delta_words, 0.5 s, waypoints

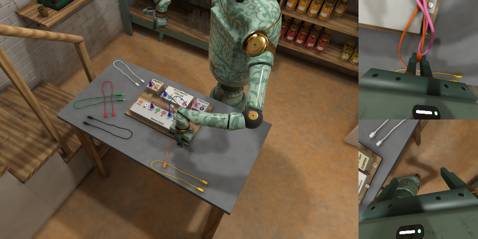R -130 997 1348, -20 98 -6, -32 -1 95, 110. L 10 1138 663, -5 99 -9, 83 -1 -56, 11. Base. Camera 1195, 0 81 58, 100 0 0

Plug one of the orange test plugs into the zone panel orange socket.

L left 35 up 108 away 28 tipnear 8 cw 23 tipleft 9 close 11 B500500500
